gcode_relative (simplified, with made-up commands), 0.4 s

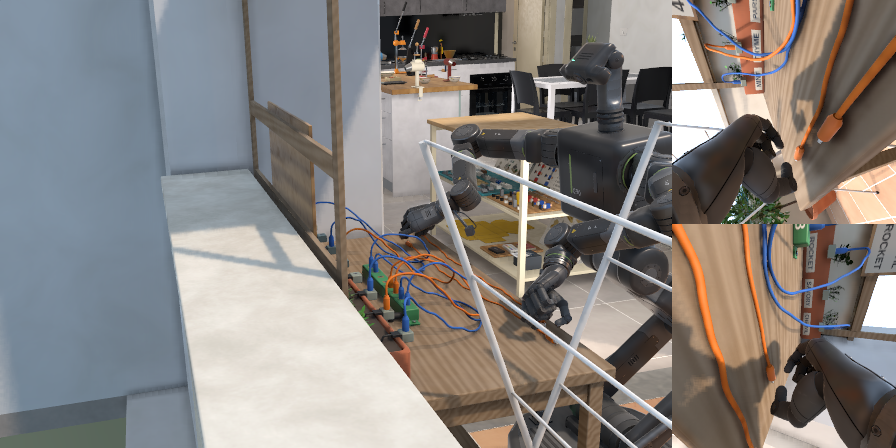R 451 -366 29, 17 -72 -67, 97 22 0, 11, tips 18 28 106, 18 66 108, 6 44 74, -10 40 66, -22 39 60. L 403 375 30, 0 75 -66, -100 0 0, 12, tips 17 -28 106, 18 -66 108, 6 -43 74, -10 -40 66, -21 -40 59. Base. Camera 1185 1647 685, -23 -93 -27, -97 25 -4

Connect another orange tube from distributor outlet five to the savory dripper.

T1 G91 G1 X-0.7 Y-0.1 Z-17.5 A-0.1 B0.2 C-6.0 S11.4
T2 G91 G1 X0.8 Y-0.3 Z-20.3 A0.0 B0.0 C0.5 S11.9
